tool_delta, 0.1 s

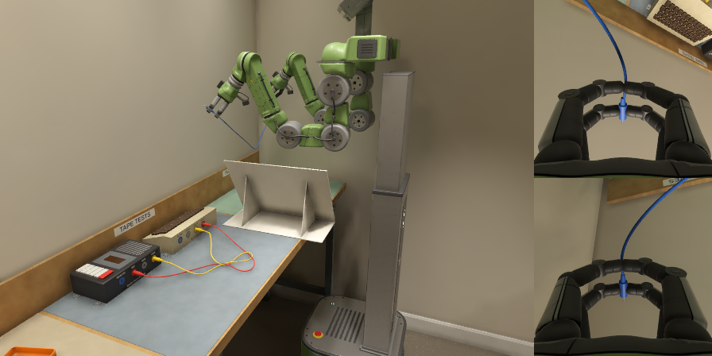R 2 211 2021, -54 71 46, -61 5 -79, 0, tips 18 -6 130, 18 5 129, -18 10 128, -18 -10 128. L -223 221 1534, -62 76 17, -9 15 -98, 0, tips 18 7 130, 18 -6 130, -18 -10 129, -18 11 129. Base. Camera 660, -1 31 95, 100 2 0

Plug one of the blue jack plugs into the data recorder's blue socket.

R490501496500497503500t500518486i500473477m500474480r500527480 L472539493501495502500t501482485i500528476m500527479r500474480 B500500500
